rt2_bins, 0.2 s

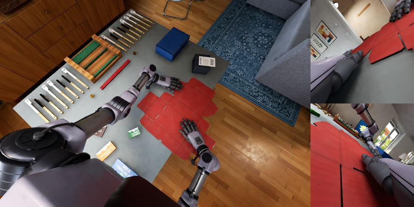R 363 -121 714, 20 30 -93, 52 78 36, 29, tips 55 104 74, 30 143 97, 5 154 102, -20 144 98, -44 122 85. L 585 154 713, 15 -34 -93, -34 86 -37, 29, tips 55 -104 75, 30 -143 97, 5 -154 102, -20 -144 98, -44 -122 85. Base. Camera 205 29 1523, 27 17 -95, 55 -84 0

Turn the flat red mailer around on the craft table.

0 129 130 127 128 128 128 217 128 128 128 128 128 128 128 128 128 128 128 128 128 128 128 128 132 128 128 128 128 215 128 128 128 128 127 128 128 129 129 128 127 128 128 128 128 128 128 128
